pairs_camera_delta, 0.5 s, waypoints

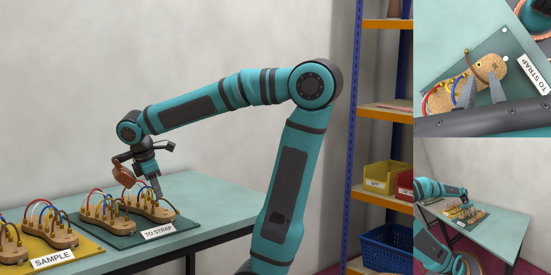R -150 167 1715, 28 88 39, 31 31 -90, 24. Camera 627, 1 -98 -21

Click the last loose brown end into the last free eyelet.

position x=+20 y=-5 z=+24 rotation rx=-0.9 ry=+48.7 rz=+20.7
